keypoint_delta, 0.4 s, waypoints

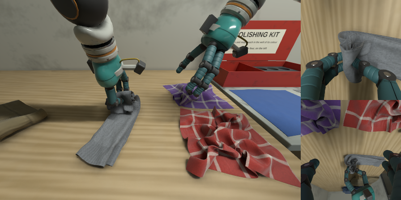R 99 109 286, -50 86 0, 1 0 -100, 125, tips 0 -72 145, 12 70 147, -12 70 146. L -92 178 287, 2 93 37, -8 37 -93, 6, tips 0 10 143, 12 -14 146, -12 -13 146. Base. Head 0 33. Camera 1054, 0 54 84, 100 0 0

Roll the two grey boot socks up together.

R500500500500501505500500496t500500500i500500500m500500500 L495508469512474559511470542t500485493i500515494m500514494
